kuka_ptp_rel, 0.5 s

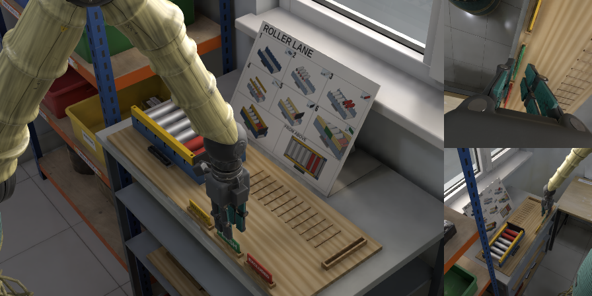R joints 165 29 -36 131 -34 -23 -85, 421 -555 89, 0 0 -100, 96 -28 0, 23. Torso joints 598. Camera -384 -1183 1128, 61 48 -63, 59 -81 -5

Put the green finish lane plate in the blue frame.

PTP_REL {A1 -3.93, A2 0.45, A3 0.92, A4 0.42, A5 -0.63, A6 3.94, A7 1.32}
